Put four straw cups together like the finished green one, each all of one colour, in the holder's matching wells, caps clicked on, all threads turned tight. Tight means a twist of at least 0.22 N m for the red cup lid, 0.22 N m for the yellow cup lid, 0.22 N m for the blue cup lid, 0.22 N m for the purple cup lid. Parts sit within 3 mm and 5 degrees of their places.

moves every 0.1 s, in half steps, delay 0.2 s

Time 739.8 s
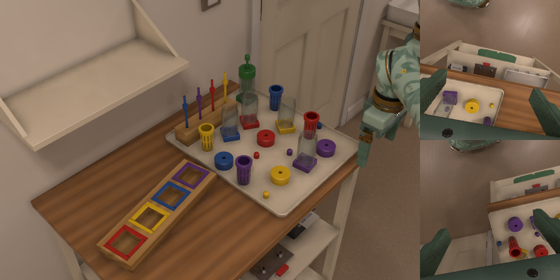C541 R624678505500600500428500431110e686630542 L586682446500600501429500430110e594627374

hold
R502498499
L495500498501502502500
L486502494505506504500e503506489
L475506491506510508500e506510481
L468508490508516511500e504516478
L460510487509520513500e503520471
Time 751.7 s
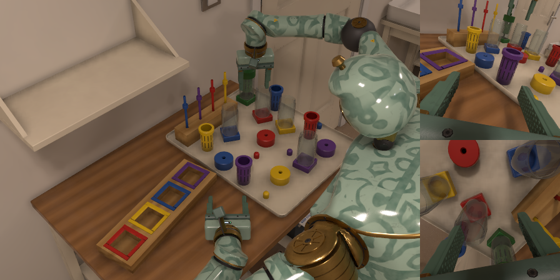C541 R530721567500600500400500491072e598660539 L501736461502514599600500498078e471704346

hold
hold
hold
R500526500
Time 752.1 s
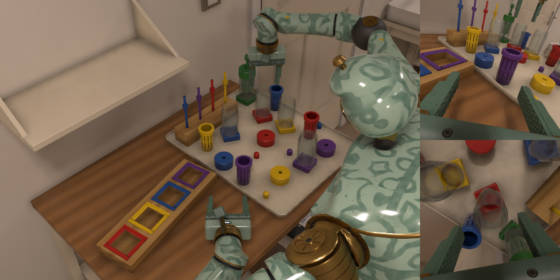C541 R536721570500600500400500491072e601660539 L501736461501514599600500498078e471704346

R501550502502500499500
R501556502
R500546500
R502532499500500500500
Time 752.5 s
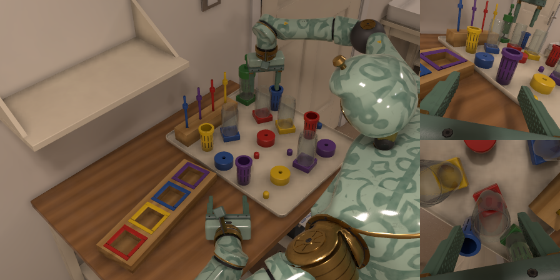C541 R536729570500600501400500491072e601664540 L501736461501514599600500498078e471704346

R502518499
R500508500
hold
hold
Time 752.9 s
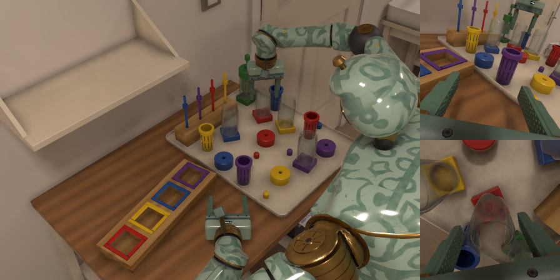C541 R536734570500600500400500491072e600666540 L501736461501514599600500498078e471704346

R502498499500500500460
R502498499500500500460
R502500499500500500460
R500500500500500500490
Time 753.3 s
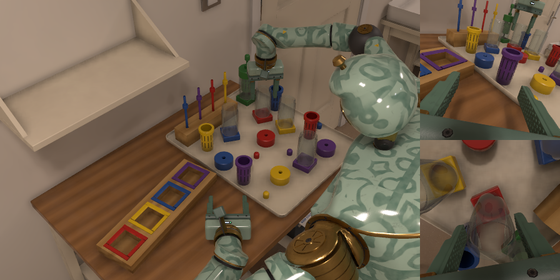C541 R536734570500600500400500491054e600666540 L501736461501514599600500498078e471704346

R499494498500500500490
R499468494500500500490
R496440484
R486430456
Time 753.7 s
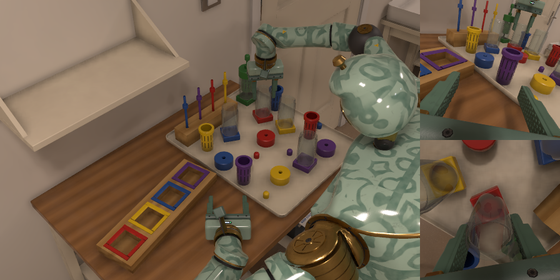C541 R536732570500600500400501491054e601665540 L501736461501514599600500498078e471704346

R476436429500502500500
R470448412
R466456405
R465462403
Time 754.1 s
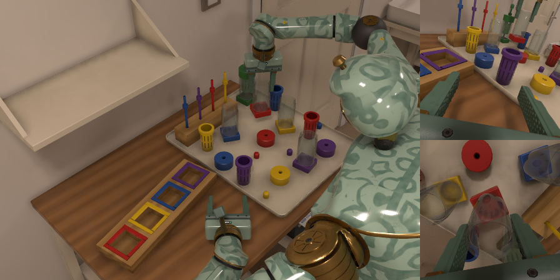C541 R531719557500600501400500492054e601658539 L501736461501514599600500498078e471704346

R464464401
R466466400
R467466402
R467466402497502499500
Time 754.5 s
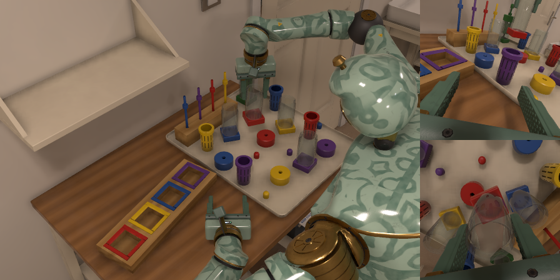C541 R523711536500600501400500492054e595653536 L501736461501514599600500498078e471704346

R465466403
R465466403
R467466402
R467466402501502502500
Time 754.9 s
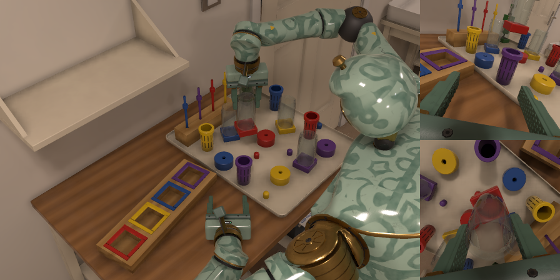C541 R516704515501600500400501493054e586648531 L501736461501514599600500498078e471704346

R465468403
R464474401
R465484403
R469516410
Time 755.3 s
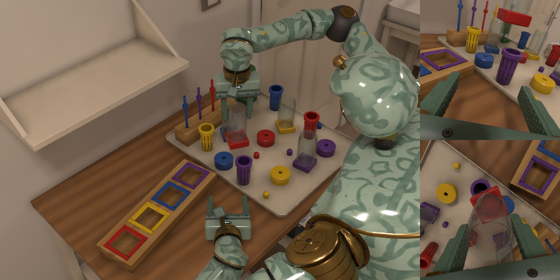C541 R508697494501600501400501494054e574644523 L501736461501514599600500498078e471704346

R474552424
R480580445498502501500
R487594462
R492604477
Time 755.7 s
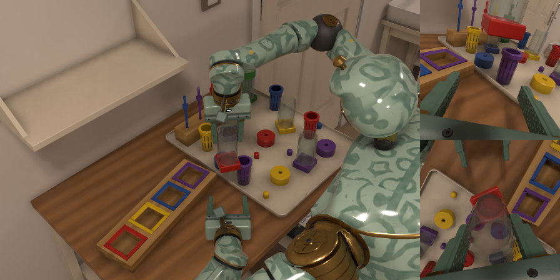C541 R502707478501600501400501495054e563649516 L501736461501514599600500498078e471704346

R496604488
R500592496
R501572497
R502548499
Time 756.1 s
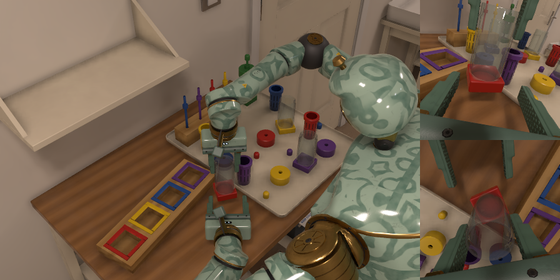C541 R501728474501600501400501495054e558661516 L501736461501514599600500498078e471704346

R501528502500500500500
R501512502
hold
hold
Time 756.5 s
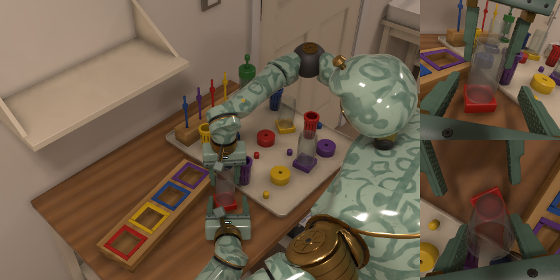C541 R501735474500600501400501495054e557665516 L501736461501514599600500498078e471704346

R500498500
hold
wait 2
R502500499500500500516
hold
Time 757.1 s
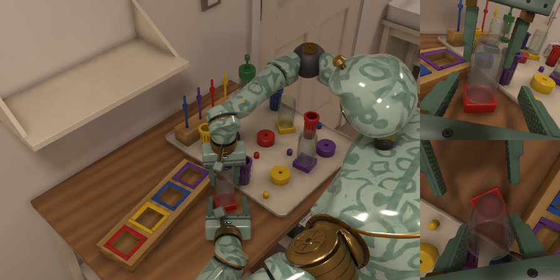C541 R501735474500600500400501495054e557665516 L501736461501514599600500498078e471704346

hold
hold
hold
R502476499 L498498522
R503448501 L495498552
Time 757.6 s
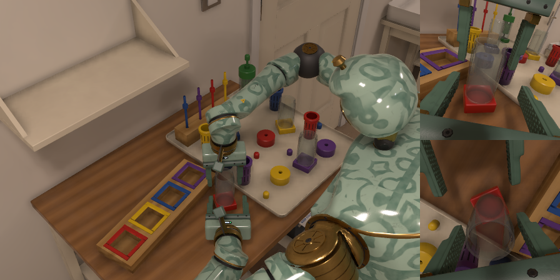C541 R501735474501600500400501495070e557665516 L501736461501514599600500498078e471704346

R514430513 L495496568
R529426530500498500500 L495496568
R548442549500496500500 L496496554
R565470565500494500500 L500498534500500500460
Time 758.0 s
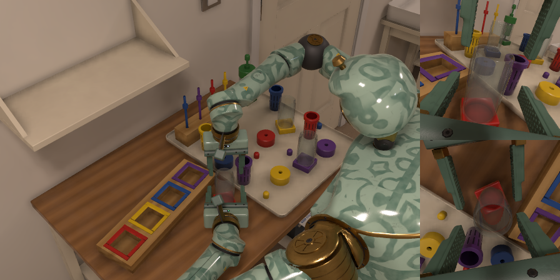C541 R504722477500600500400500494070e562657518 L500736474502514599600500498078e469706358

R575490574500494500500 L499500516500500500460
R578498577499494498500 L500500504500500500460
R576500577501494497500 L500500500500500500490
R576502576502494499500 L500500500500498500490
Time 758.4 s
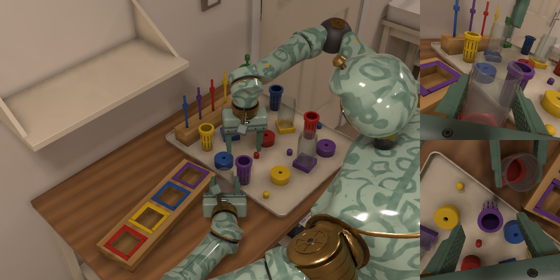C541 R518718492500600500401500490070e579654530 L499736479502514599600500498054e469707362

R576504576500494500500 L500500500500498500490
R578504577499492498500 L502500499500500500500
R576504577501492497500
R576502577502492499500
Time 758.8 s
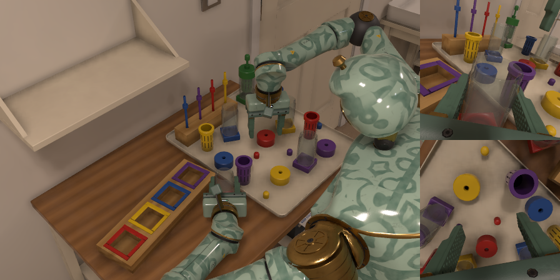C541 R535719508499600499401499485070e600655538 L499736479501514599600500499054e469707362

R576502577502494499500
R578504577502494499500
R576504577501494497500
R576506577501494497500
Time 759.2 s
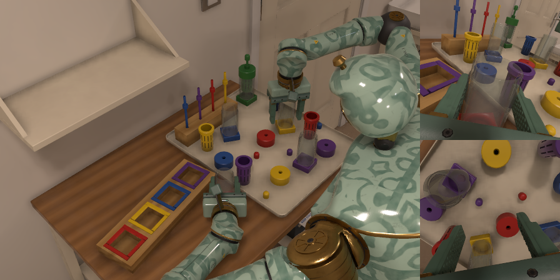C541 R549719523499600500402499481070e617657540 L499736479502514599600500498054e469707362

R573514575502494499500
R571526571502494499500
R555536555
R534544534501498497500
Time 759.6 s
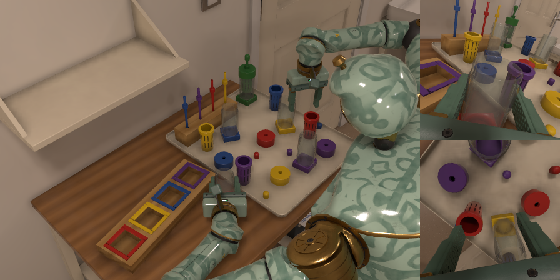C541 R566722540499600500403499475070e639665537 L499736479502514599600500498054e469707362

R515534517
R507514505
hold
hold
